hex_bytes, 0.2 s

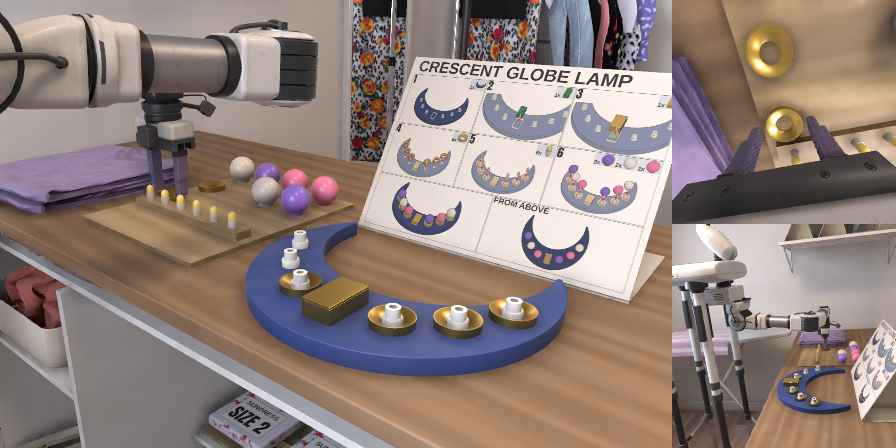R -300 303 1037, 0 100 0, 77 0 -64, 62. Base. Camera 337, 0 34 94, 100 -1 0

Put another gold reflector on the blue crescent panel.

7F980B85A800800800706800800800
